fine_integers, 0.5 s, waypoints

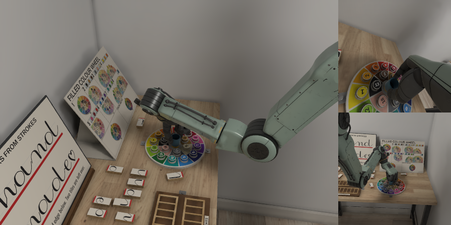R 567 44 54, 0 -1 -100, -6 -100 1, 18, tips 19 30 148, 20 81 150, 8 54 76, -13 52 67. Base. Camera -24 707 815, 56 -59 -59, -72 -70 2
56662,4388,5437,31330,-973,29,1823,1883,3014,14842,2007,8122,14979,801,5372,7564,-1340,5223,6686,0,0,0

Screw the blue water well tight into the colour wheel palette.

56684,4487,5401,31400,-615,24,1964,1883,2911,14843,2003,8234,14985,797,5392,7625,-1339,5231,6689,6,0,-2
